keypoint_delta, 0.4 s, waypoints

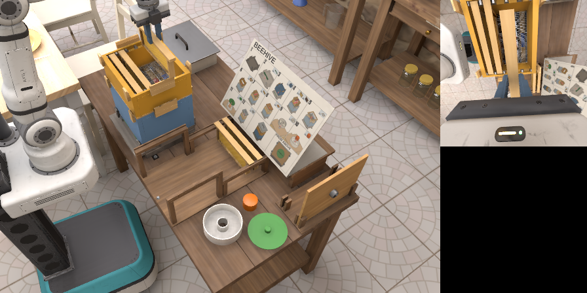R -214 808 1064, 0 100 -1, 84 0 55, 21. Base. Camera 1288, 0 79 61, 100 0 0

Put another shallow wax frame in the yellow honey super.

R441515544509500507490500495 B500500500
